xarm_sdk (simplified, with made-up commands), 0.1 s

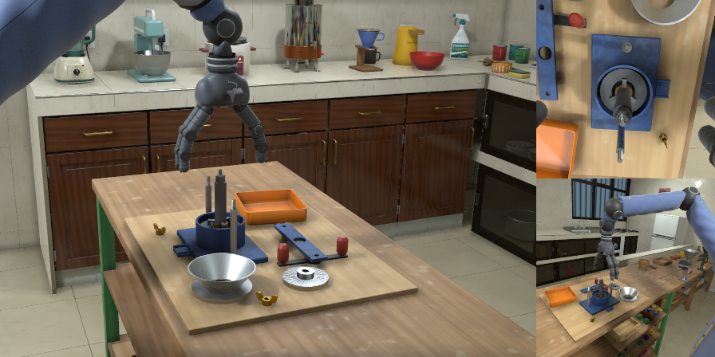R 713 -64 223, 0 0 -100, -100 5 0, 148, tips 0 -86 176, 15 84 178, -15 84 178. Base. Camera 207 -1338 616, 41 86 -30, 90 -43 2
arm.set_servo_cartesian([713.1, -64.1, 223.0, 179.7, -0.1, -93.0])
arm.set_gripper_position(826)
arm.move_thumb(0.0, -86.2, 176.3)
arm.move_index(15.2, 84.4, 177.8)
arm.move_middle(-15.2, 84.4, 178.2)
base.move(0.0, 0.0, 0.0)

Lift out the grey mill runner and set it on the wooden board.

arm.set_servo_cartesian([719.7, -46.9, 229.3, 180.1, -0.1, -93.1])
arm.move_thumb(0.0, -86.2, 177.1)
arm.move_index(15.2, 84.8, 177.8)
arm.move_middle(-15.2, 83.6, 178.4)
base.move(0.0, 0.1, 0.0)
